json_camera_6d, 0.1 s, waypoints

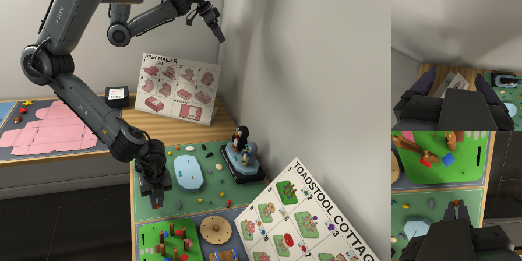R -127 235 828, -4 81 59, -94 17 -30, 12. L 108 -436 1172, 52 64 57, 15 59 -79, 94. Base. Camera 1514, 5 -81 -59
{"right": {"position": [-0.127, 0.235, 0.828], "rotation": [0.340, 0.566, -0.751, -0.939, 0.168, -0.299], "gripper": 0.012}, "left": {"position": [0.108, -0.436, 1.172], "rotation": [0.843, -0.497, -0.207, 0.152, 0.589, -0.794], "gripper": 0.094}, "base": [0.000, 0.000, 0.000]}

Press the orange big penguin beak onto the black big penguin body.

{"right": {"position": [-0.130, 0.212, 0.834], "rotation": [0.456, 0.542, -0.706, -0.889, 0.238, -0.392], "gripper": 0.000}, "left": {"position": [0.108, -0.437, 1.172], "rotation": [0.843, -0.497, -0.207, 0.152, 0.589, -0.794], "gripper": 0.094}, "base": [0.000, 0.000, -0.001]}
